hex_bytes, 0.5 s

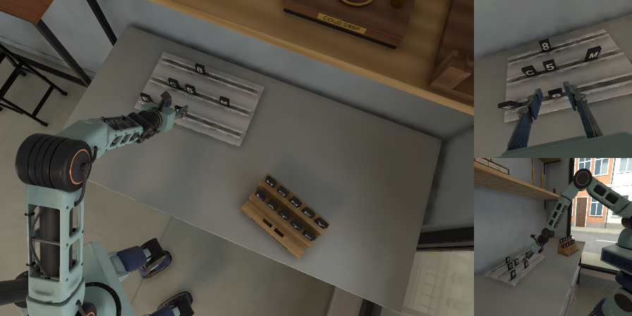R -208 1046 508, 23 76 60, 93 1 -36, 54. Base. Camera 1147, 1 96 29, 100 -1 0

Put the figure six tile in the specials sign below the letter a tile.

76C80B8C68008008009C2800800800
